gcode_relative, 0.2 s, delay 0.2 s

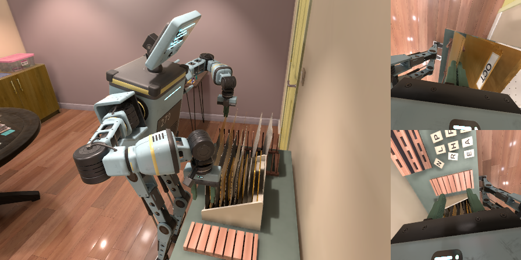R 419 -416 1075, 1 1 -100, -99 -10 -1, 50. L 282 359 992, -7 0 -100, 99 10 -7, 2. Base. Camera 647 -995 1686, -34 80 -49, 93 36 -5

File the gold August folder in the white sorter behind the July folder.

T2 G91 G1 X-0.4 Y1.5 Z15.1 A0.0 B0.0 C0.0 S0.0
